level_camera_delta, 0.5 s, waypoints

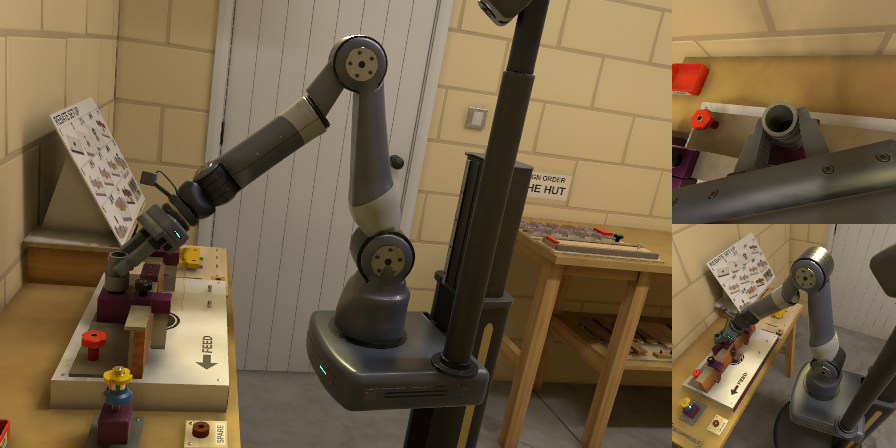R -326 399 1003, -63 67 -40, -54 0 84, 31. Base. Camera 542, 4 26 96, 99 -15 0

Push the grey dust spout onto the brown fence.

R500516499500500500469 B501501500
